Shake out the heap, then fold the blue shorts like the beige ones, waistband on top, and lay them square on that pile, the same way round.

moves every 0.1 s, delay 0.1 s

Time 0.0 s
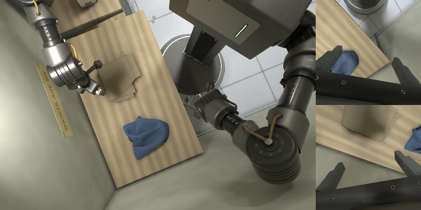C586 R430743290500600500585500447110e412652343 L541744265500600500584500446110e563625234

hold
R502501500
R504502499499499500500e500498500
R507505499498497500500e500498500
R511507498497495501500
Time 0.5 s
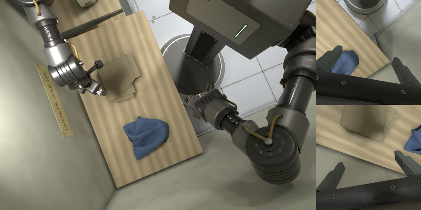C586 R431744290500600499586499448110e412652343 L541744265500600500584500446110e563625234

R517511498496494501500
R521513497494493501500
R523515496493492501500
R525517495493490501500
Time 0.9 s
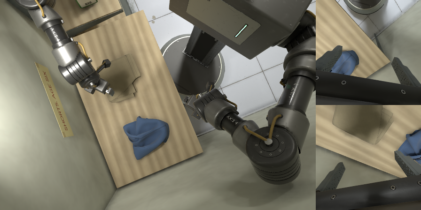C586 R440750288499600491591497458110e412656342 L541744265500600500584500446110e563625234

R528519495493489501500
R530520495492489501500
R532521495491488501500
R533521494491488501500e505520492
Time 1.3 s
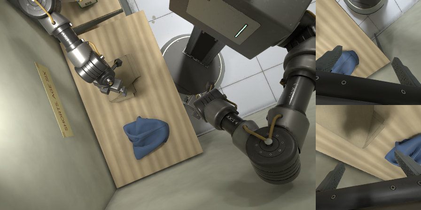C586 R453758286500598479597495474110e414664340 L541744265500600500584500446110e563625234

R534522495491488501500e507520490
R534522495491488502500e507524491
R533521495491488502500
R533520495491488501500
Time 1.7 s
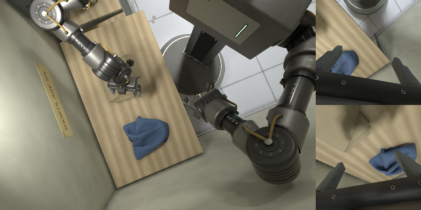C586 R467768284502594467600495493110e417675335 L541744265500600500584500446110e563625234

R531520495492488501500
R530519495492489501500
R527517496492490501500
R525515497493491501500
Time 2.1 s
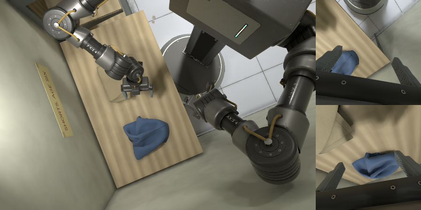C586 R480776282507590457599497510110e421687335 L541744265500600500584500446110e563625234

R521513497494492501500e506518501
R517511497495494500500
R513508498497495500500
R509505499498497500500
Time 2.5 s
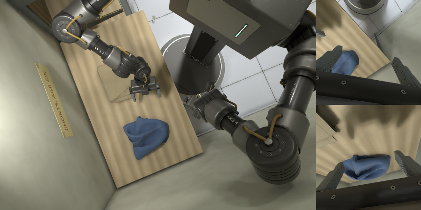C586 R488781280511587452598499520110e423694335 L541744265500600500584500446110e563625234

R505503500
R502501500499499500500
hold
hold
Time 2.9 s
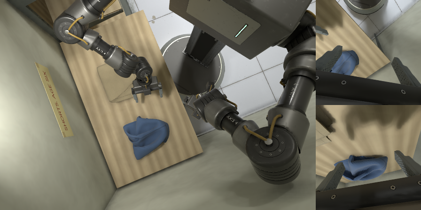C586 R489782280511586451598500522110e424695336 L541744265500600500584500446110e563625234

R500499500 B498500500
B489500500
B474500500
B460500500
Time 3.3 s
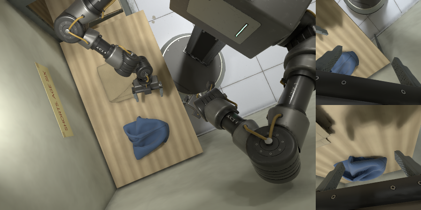C586 R491782284512586451598499522110e426695340 L543745268501600501584500446110e565625239

R503497505 B454500500
B456500500
B466500500
B482500500
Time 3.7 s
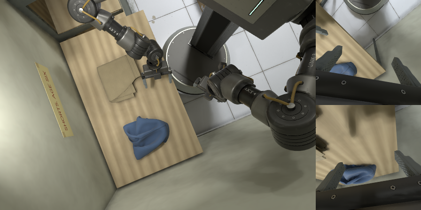C586 R503781302511586450598500522110e436695355 L554743287500600499584500446110e575625254

hold
hold
hold
hold
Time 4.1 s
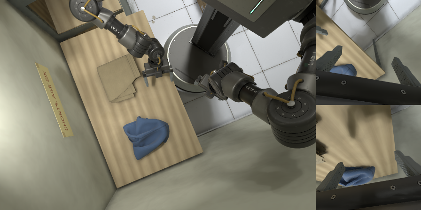C586 R502782300512586451598499522110e437695356 L553744285501600500584500446110e576625255

hold
hold
hold
hold
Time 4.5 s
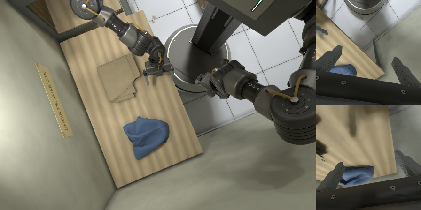C586 R502782301511586451598500522110e437695356 L554744286500600500584500446110e576625255

hold
L499501500500499501496
L497503499499497501492e503509494
L494506495498495502500e505517490
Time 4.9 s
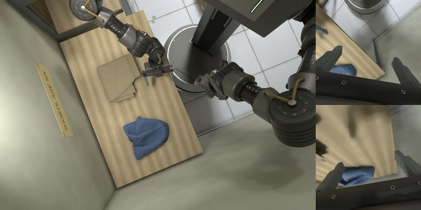C586 R502782301511586451598500522110e437695356 L553745286499600499585500448107e576627254

L490510490498494503490e507522488
L487514488498492504500e507526487
L484516486497490505496e505528489
L482517485496488506500e502525492
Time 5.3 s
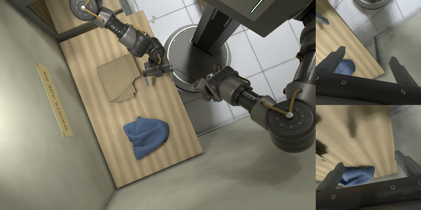C586 R502782301511586451598499522110e437695356 L548750280494600496591504458093e579638249

L480519484496486507496e500526494
L479520483496485507500e500526495
L478522481495485508496e495526499
L476524479495484508500
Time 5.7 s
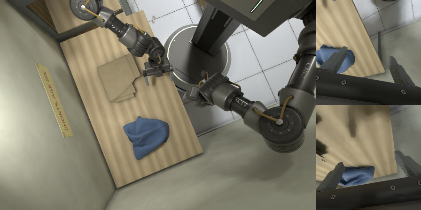C586 R502782301511586451598499522110e437695356 L539759273486598487597511478085e578649247

L476523479495484508496e495530500
L476523479495484508500
L476523479495484509495
L476522480495484509500e495530504
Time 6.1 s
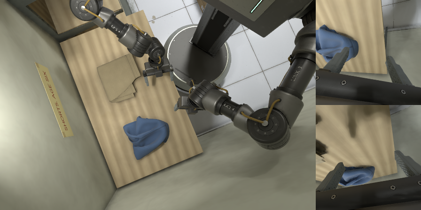C586 R502782301511586451598499522110e437695356 L528769263479595476598522501076e576662248

L478521481495485508496e499536504
L479521481496485507500
L480520482496486507496
L482518484496487507500
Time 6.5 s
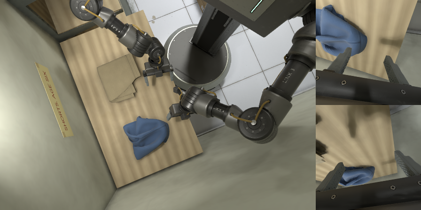C586 R502782301511586451598500522110e437695356 L519779255476591465592533521068e574675250

L484515486496489506496
L486512488497491505500
L489510491498493504496
L493507494498495503500
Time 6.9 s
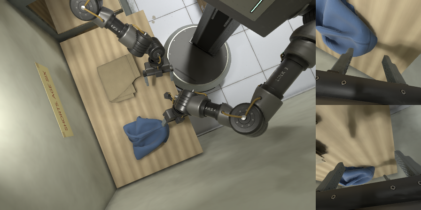C586 R502782301511586451598499522110e437695356 L513785250475587458586540532060e571682254

L495504496499497502500
hold
hold
hold
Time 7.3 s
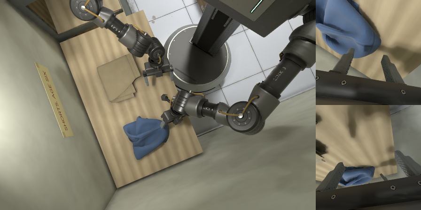C586 R502782301511586451598499522110e437695356 L512786249475586456584542534060e570683255

hold
L500502499
L499505499
L498509499
L497512499
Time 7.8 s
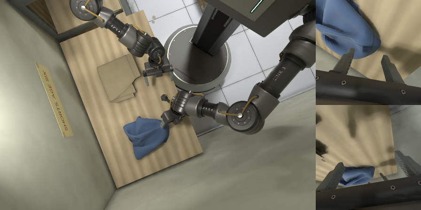C586 R502782301511586451598499522110e437695356 L511788248475586457584542534060e570685256

L496514499
L496514499
L497513498
L497512498
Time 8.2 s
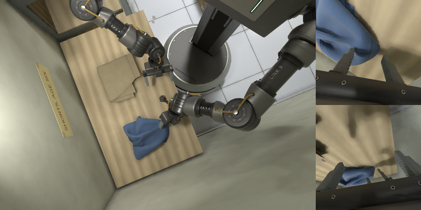C586 R502782301511586451598499522110e437695356 L509794248475586456584542534060e568689258

L498510499
L499506499
L500503500
L500501500
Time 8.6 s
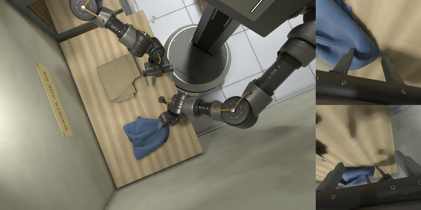C586 R502782301511586451598499522110e437695356 L509797247475586456584542534060e568692260

hold
L500500500500500500491
hold
hold
hold
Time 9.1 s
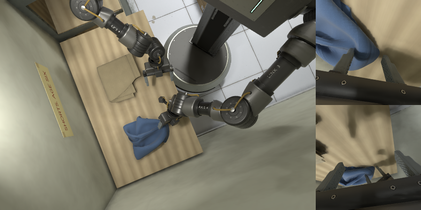C586 R502782301511586451598499522110e437695356 L509797247475586456584542534051e568692260

L500499500500500500492
L501500500
L501502501500500500491
L502503501
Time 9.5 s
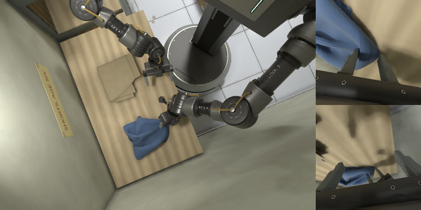C586 R502782301511586451598499522110e437695356 L509797247475586456584542534036e568692260

L502502501500500500490
L502502501
L501502501500500500490
L501502500500500500490
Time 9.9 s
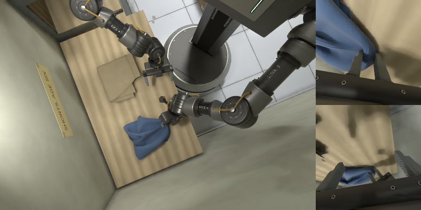C586 R502782301511586451598499522110e437695356 L510798248475586456584542534017e568693260

L501502501500500501493
L502502501500500500493
L502502501500500500493
L502502500500500500494
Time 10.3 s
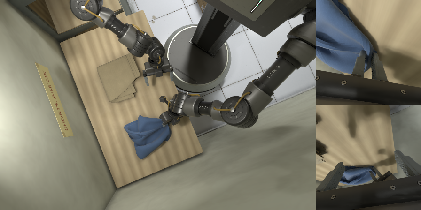C586 R502782301511586451598499522110e437695356 L510799248474586456584542534006e569693260

L502502500
L502502500
L502502501
hold
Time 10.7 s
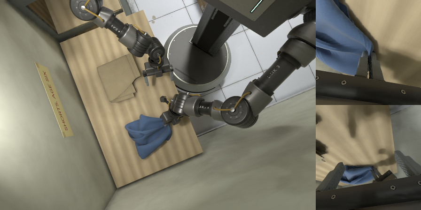C586 R502782301511586451598499522110e437695356 L511800248474586456584542534005e569694260

L501501500500500500490
hold
hold
L500497500500499499500
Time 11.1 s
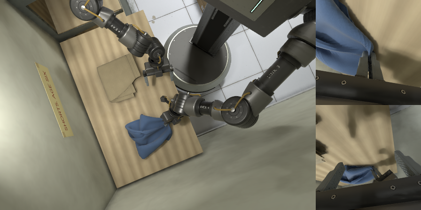C586 R502782301511586451598499522110e437695356 L511800248474586456584543534004e569694260

L499493500
L497485500499500498500
L495478499499500497500
L494473499499499496500
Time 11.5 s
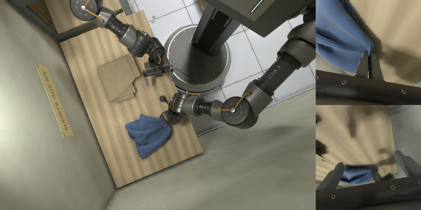C586 R502782301511586451598499522110e437695356 L510794248477586455585541534004e567690259

L494469499499499496500
L494467500499499496500
L493465499499499496500
L493467499499499497500
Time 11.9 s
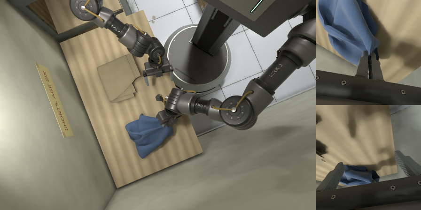C586 R502782301511586451598499522110e437695356 L507780248482587454586536535004e563680259

L493467498500499497500
L493468499500499497500
L493468499
L492466499501500498500
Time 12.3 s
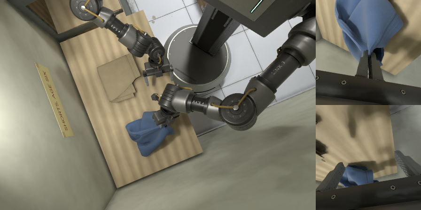C586 R502782301511586451598499522110e437695356 L504766247485587453587534536004e560671259

L491463498501500498500
L490461499500500498500
L489459499500500498500
L489458499501500498500e492465508
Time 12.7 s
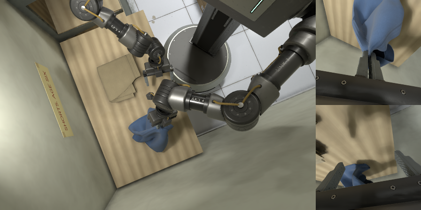C586 R502782301511586451598499522110e437695356 L500749246488588454588531536004e558659260

L489457498e492464509
L489457498501500499500
L489457498501500498500e495468511
L489459498e492465516
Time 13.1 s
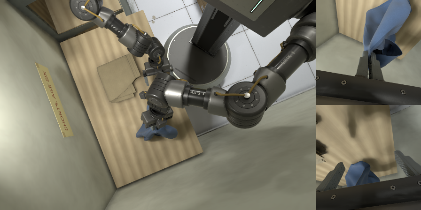C586 R502782301511586451598499522110e437695356 L495731245489589456589529536004e556645264

L489460498
L490462499500500499500
L491465499500500498500e494475517
L492468499e493477518
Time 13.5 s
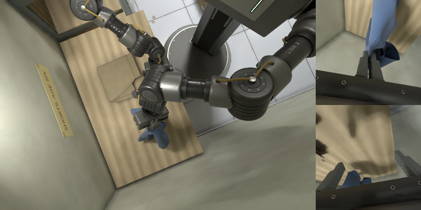C586 R502782301511586451598499522110e437695356 L490715245491589456589527537004e553633271

L493471499500500499500e496482514
L494477499e496485513
L495481498e496486513
L496486499e497490510
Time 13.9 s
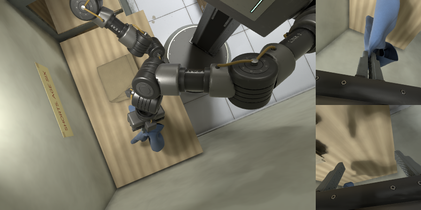C586 R502782301511586451598499522110e437695356 L487704244492589456589526537004e552625277

L498491500
hold
hold
hold
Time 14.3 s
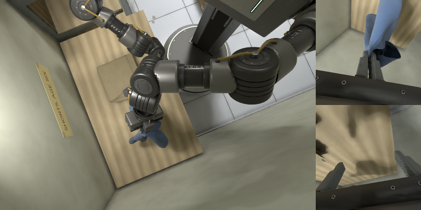C586 R502782301511586451598499522110e437695356 L487702244492589456589527537004e551624278

hold
L500499500500500499500
hold
hold
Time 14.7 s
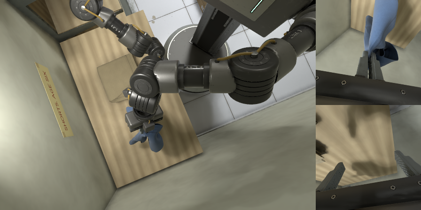C586 R502782301511586451598499522110e437695356 L487702244492589456589526537004e551624278

L501500501
hold
hold
hold
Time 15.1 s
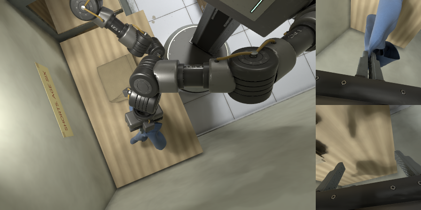C586 R502782301511586451598499522110e437695356 L487702244492589456589526537004e551624278

hold
hold
hold
hold
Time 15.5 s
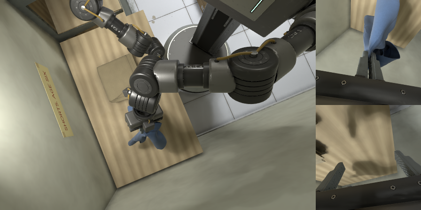C586 R502782301511586451598499522110e437695356 L487702244492589456589526537004e551624278

hold
hold
hold
hold
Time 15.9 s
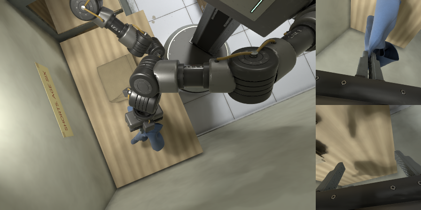C586 R502782301511586451598499522110e437695356 L487702244492589456589526537004e551624278

hold
hold
hold
hold
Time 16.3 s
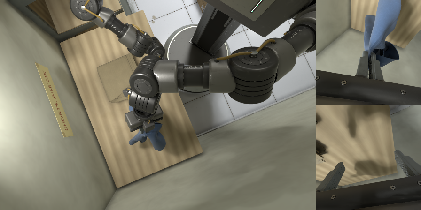C586 R502782301511586451598499522110e437695356 L487702244492589456589526537004e551624278

hold
hold
hold
hold
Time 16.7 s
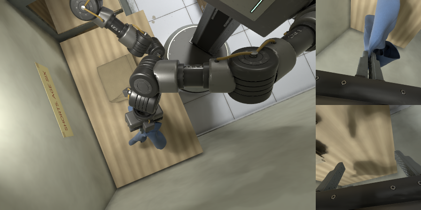C586 R502782301511586451598499522110e437695356 L487702244492589456589526537004e551624278

hold
hold
hold
hold
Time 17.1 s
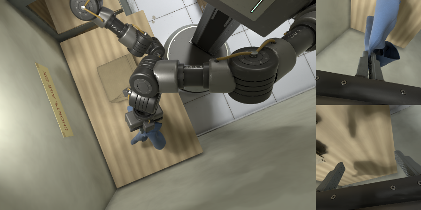C586 R502782301511586451598499522110e437695356 L487702244492589456589526537004e551624278

hold
hold
hold
hold
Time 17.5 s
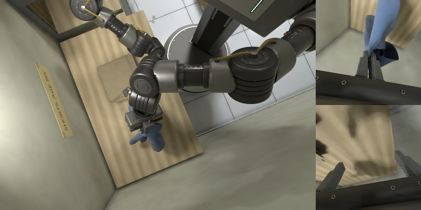C586 R502782301511586451598499522110e437695356 L487702244492589456589526537004e551624278

hold
hold
hold
hold
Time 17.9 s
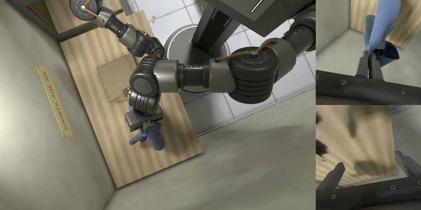C586 R502782301511586451598499522110e437695356 L487702244492589456589526537004e551624278

hold
hold
hold
hold
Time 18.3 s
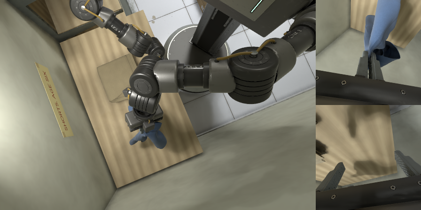C586 R502782301511586451598499522110e437695356 L487702244492589456589526537004e551624278

hold
hold
hold
hold
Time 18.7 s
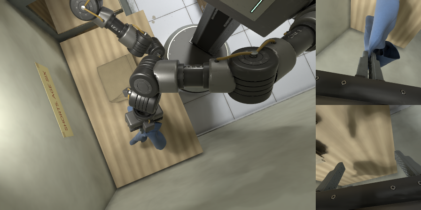C586 R502782301511586451598499522110e437695356 L487702244492589456589526537004e551624278

hold
hold
hold
hold
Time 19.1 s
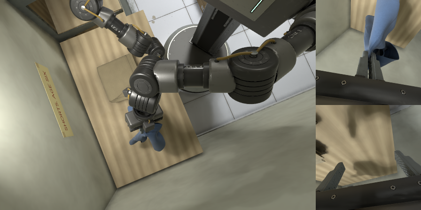C586 R502782301511586451598499522110e437695356 L487702244492589456589526537004e551624278

hold
hold
hold
hold
